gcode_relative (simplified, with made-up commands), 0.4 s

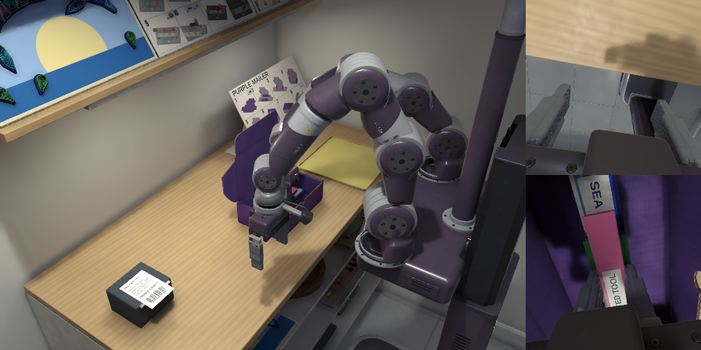R 467 0 53, 1 0 -100, -100 1 -1, 27. L 287 324 176, 0 0 -100, 1 -100 0, 94. Base. Camera -198 1006 962, 49 -67 -56, -82 -57 -3

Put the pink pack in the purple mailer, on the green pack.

T1 G91 G1 X0.0 Y-0.6 Z-0.4 A-0.1 B0.1 C0.0 S0.4
T2 G91 G1 X3.0 Y-3.5 Z2.6 A0.0 B-0.2 C0.0 S94.0
